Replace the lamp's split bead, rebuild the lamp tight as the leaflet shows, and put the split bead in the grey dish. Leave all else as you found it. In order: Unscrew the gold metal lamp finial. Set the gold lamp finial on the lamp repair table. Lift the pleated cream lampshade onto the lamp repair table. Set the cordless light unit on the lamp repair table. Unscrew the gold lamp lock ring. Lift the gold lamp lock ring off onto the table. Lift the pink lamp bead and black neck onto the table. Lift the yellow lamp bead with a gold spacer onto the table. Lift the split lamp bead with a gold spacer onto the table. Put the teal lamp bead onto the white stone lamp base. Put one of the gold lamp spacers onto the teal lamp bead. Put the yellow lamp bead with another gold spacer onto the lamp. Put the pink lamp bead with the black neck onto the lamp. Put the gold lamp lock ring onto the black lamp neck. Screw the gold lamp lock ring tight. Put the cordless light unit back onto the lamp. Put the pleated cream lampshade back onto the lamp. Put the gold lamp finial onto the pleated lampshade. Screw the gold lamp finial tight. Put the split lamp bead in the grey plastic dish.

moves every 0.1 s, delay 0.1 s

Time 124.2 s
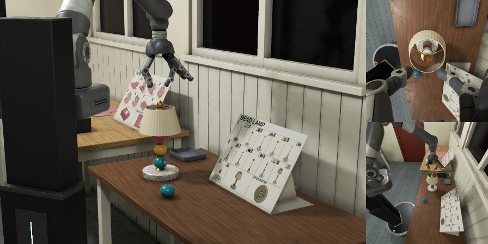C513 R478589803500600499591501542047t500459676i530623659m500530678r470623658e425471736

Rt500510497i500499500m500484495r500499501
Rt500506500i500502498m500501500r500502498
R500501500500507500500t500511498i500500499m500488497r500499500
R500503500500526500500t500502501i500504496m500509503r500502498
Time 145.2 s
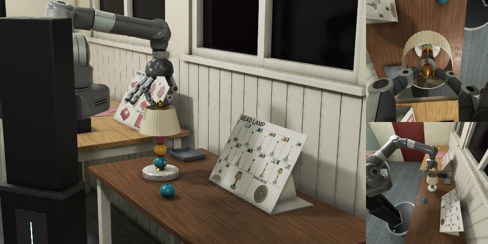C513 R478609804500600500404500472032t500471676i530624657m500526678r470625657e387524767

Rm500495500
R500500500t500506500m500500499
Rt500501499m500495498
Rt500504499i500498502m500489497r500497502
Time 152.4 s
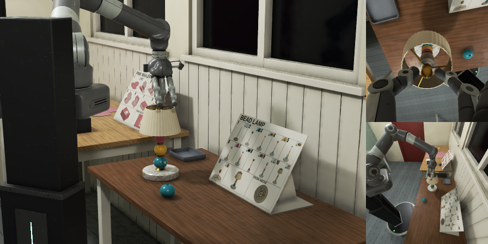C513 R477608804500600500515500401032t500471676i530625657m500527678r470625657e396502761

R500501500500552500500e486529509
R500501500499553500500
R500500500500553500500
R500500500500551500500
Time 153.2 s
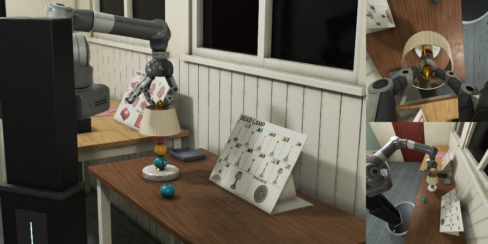C513 R477609804500600500402500482031t500472676i530625657m500526678r470625657e387525767

Rt500505500m500494500
Rt500501500m500498500
Rt500504499i500498502m500493498r500498502
Rt500507497i500494505m500488495r500494505
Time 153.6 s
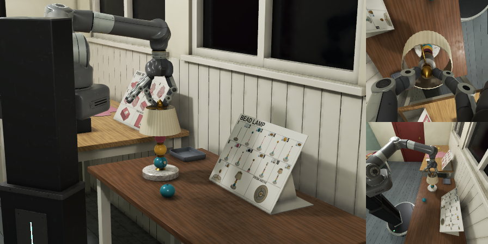C513 R477609804500600500401500484021t500476676i530625657m500521679r470625657e386525767

R500500500500489500500t500510496i500493506m500484493r500493506
R500500500500470500500i500492506m500485494r500493506
R500500500500456501500t500510497i500492506m500485495r500492506e507479496
R500499500500450500500i500492506r500492506
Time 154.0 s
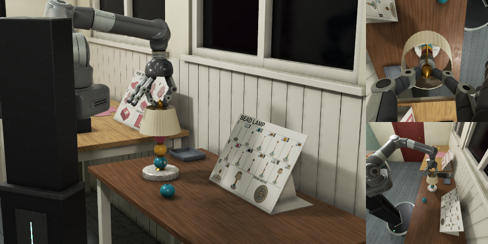C513 R477609804500600500411500454019t500477676i530617663m500519678r470618663e387521766

R500499500500447500500i500492505r500492506
R500500500500446500500i500492505m500484494r500492505
R500500500500447500500i500492505m500485494r500492505
R500499500500447500500i500492505r500496503
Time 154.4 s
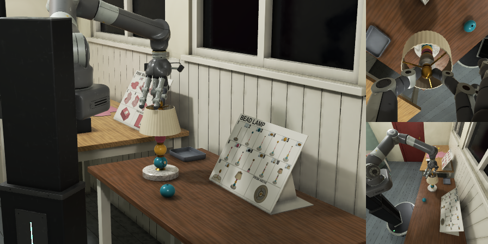C513 R477609804500600500474500404019t500477676i530607670m500520678r470608670e392510763

R500500500500447500500i500492505r500495503
R500500499500448500500e514478491
R499499499500448500500i500496502r500500499
R499499500500447500500r500500499
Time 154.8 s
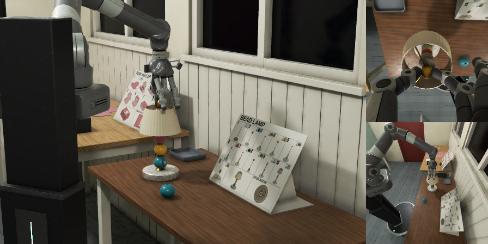C513 R477609804500600500562500421019t500477676i530599675m500520678r470602674e401496758

R499500499500447500500i500499500r500498501
R500500499500447500500i500499500r500494503
R499499499499447500500e518485490
R500499499500447500500i500497501
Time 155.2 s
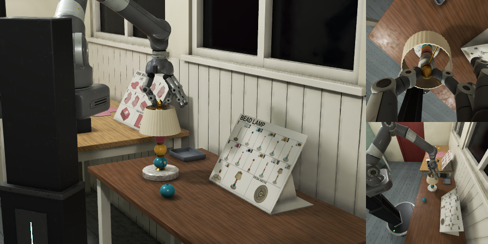C513 R477609804500600500599500483019t500477676i530597675m500520678r470600674e408489754

R500500499500447500500r500497501
R500499499500447500500
R500499499500447500500e518490491
R500499499500448500500
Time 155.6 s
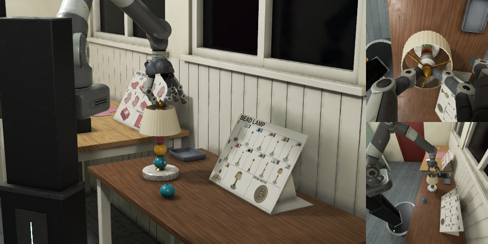C513 R477609804500600500579500562019t500477676i530595676m500520678r470596676e417483749

R500500499500448500500
R500499499500447500500
R500499499499447500500
R500499499500447500500
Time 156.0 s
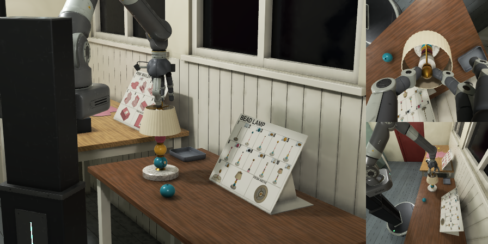C513 R477608804500600500507500600019t500478676i530595676m500520678r470595676e425479745

R500499499500447500500e516496491
R500499499500448500500
R500499500500448500500
R500499500500447500500
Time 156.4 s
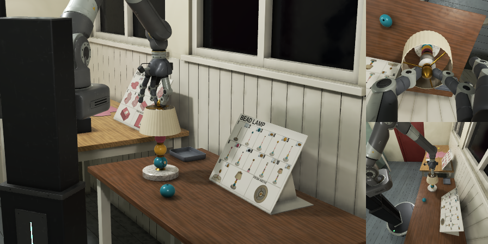C513 R477608804500600500431500573019t500478676i530595676m500520678r470595676e433477740

R500499500500447500500
R500500500500447500500e515499493
R500500500500449501500
R500500500500451500500
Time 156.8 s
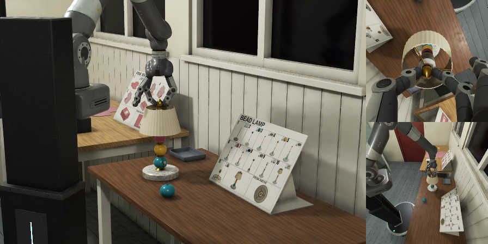C513 R477608804500600500400500498019t500478676i530595676m500520678r470595676e441476736

R500498499500464500500
R500496499500484500500
R500497500
hold
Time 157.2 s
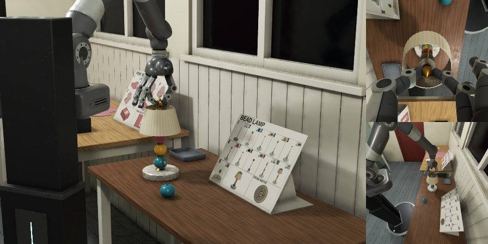C513 R477608803500600500410500456019t500478676i530595676m500520678r470595676e445476734

R500499500
hold
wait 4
R500499501
hold
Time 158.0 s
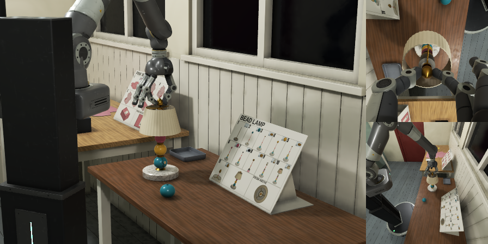C513 R477607803500600500410500457019t500478676i530595676m500520678r470595676e445476734

hold
hold
R500493499
R499486500
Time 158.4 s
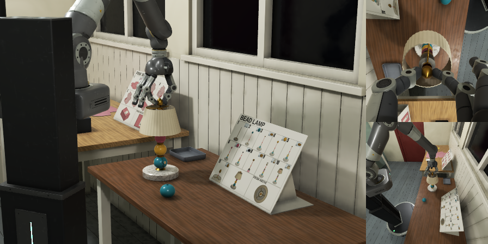C513 R477607804500600500410500457019t500478676i530595676m500520678r470595676e445476734

R494480506
R486479512
R475490521
R467505526
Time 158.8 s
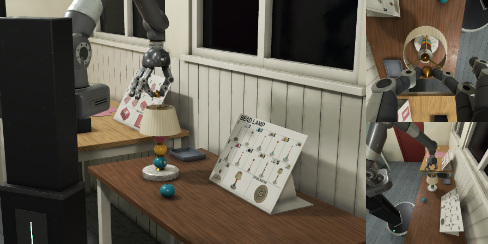C513 R471599809500600501410500457019t500478676i530595676m500520678r470595676e441474733

R463519526e486514523
R464528522500501500500e486517524
R466534517500504500500e488519523
R469539513500506500500e489520523
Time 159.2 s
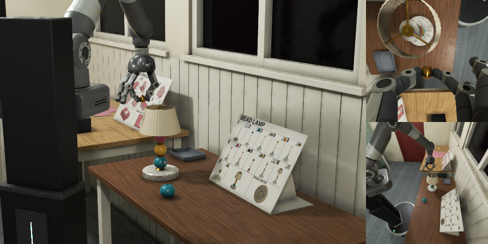C513 R457608818500600500409500458019t500478676i530595676m500520678r470595676e437479741

R473542509501510500500e488521522
R475544506501513500500
R478546502501515500500
R481547500501516500500
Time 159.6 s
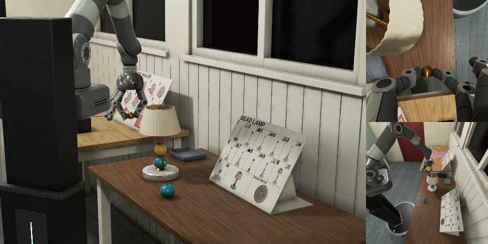C513 R444630822500600499403500477019t500478676i530595676m500520678r470595676e430492754

R483549497501517500500
R485550496501517500500
R488550495501517500500
R491550495500516500500
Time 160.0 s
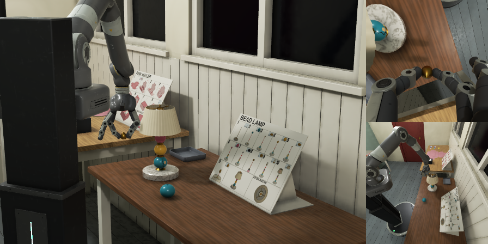C513 R437650821500600500400500500019t500478676i530595676m500520678r470595676e427501760

R493550495500514500500e491535516
R494548495501513500500e492535514
R497540496501509500500e496530510
R499531497501506500500
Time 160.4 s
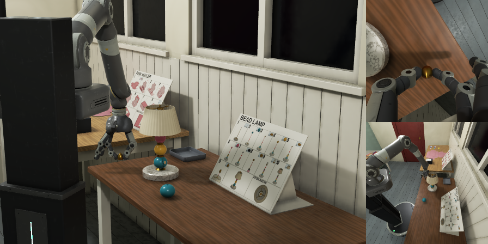C513 R434674819500600499403500523019t500478676i530595676m500520678r470595676e422521769

R501521499
R500514499501501500500
R500510500
R500508500
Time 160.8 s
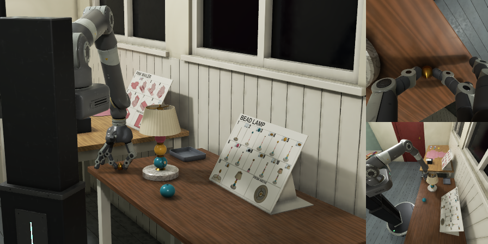C513 R434681819500600500403500526019t500478676i530595676m500520678r470595676e422526770

hold
Rt500507498m500488496r500499500
R500500500t500502499m500496499
Rt500499500m500501500r500501500
Rt500498500m500502500r500501500
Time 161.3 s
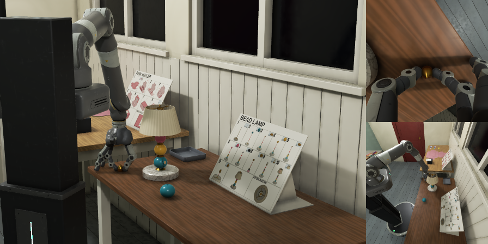C513 R434683819500600500403500526020t500477676i530595676m500520678r470595676e423528770

Rt500497500m500503500
Rt500496500m500504500
Rt500491500i500515492m500508500r500514492
Rt500493500i500517491r500517490
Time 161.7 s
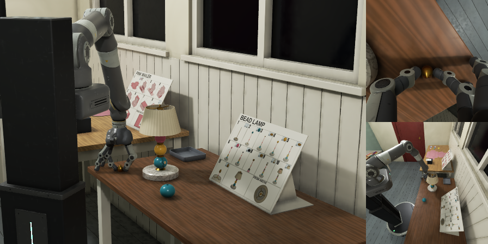C513 R434683819500600500403500526026t500474676i530595676m500523678r470596676e423528770

Ri500520488m500505500r500517490
R500499500t500499500i500516489m500501500r500515490
R500493500i500513490r500512491
R500486500i500509493r500510492
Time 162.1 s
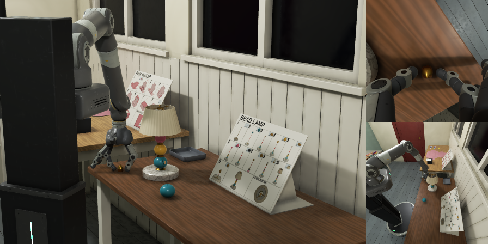C513 R434683819500600500403500526038t500468676i530615665m500530678r470615665e423528770

R500480499
R500478497t500496500i500502498m500504500
R498477490499502500500t500488500m500512500
R497477480499504500500t500480500m500520500
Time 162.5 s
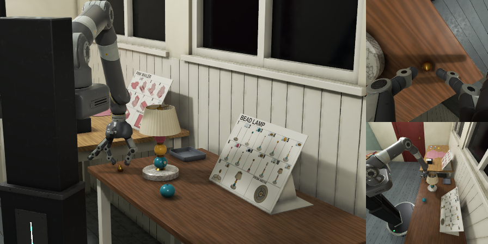C513 R434674819500600501403500526038t500468676i530624657m500530678r470624658e423520769

R496472471500506500500t500474500i500504497m500525500
R496467465500508500500t500471500m500528500
R498463463499510500500t500471499i500504497m500528499
R501461464499511500500t500472499i500501499m500528499
